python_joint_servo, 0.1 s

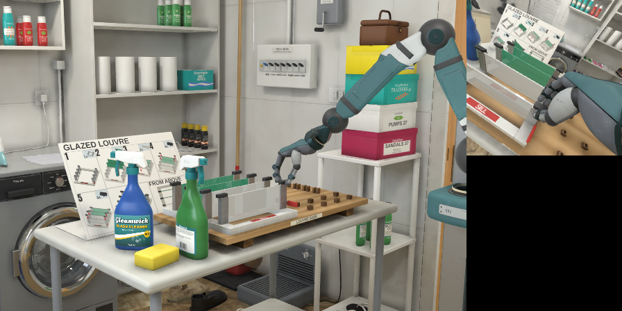R joints 64 15 123 -2 29, 322 -470 154, 34 -3 -94, 5 -100 5, 19, tips 15 29 124, 22 64 125, 4 63 125. Torso joints 606. Base. Camera 1628 661 520, -69 -71 -17, -72 69 1
arm.servo_j([1.118, 0.268, 2.138, -0.030, 0.506])
arm.gripper.move(0.019)
arm.move_thumb(0.015, 0.029, 0.124)
arm.move_index(0.022, 0.064, 0.125)
arm.move_middle(0.004, 0.063, 0.125)
torso.move(0.606)
base.move(0.000, 0.000, 0.000)

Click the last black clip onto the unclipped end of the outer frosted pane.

arm.gripper.move(0.024)
arm.move_thumb(0.015, 0.027, 0.124)
arm.move_index(0.022, 0.066, 0.125)
arm.move_middle(0.004, 0.066, 0.125)
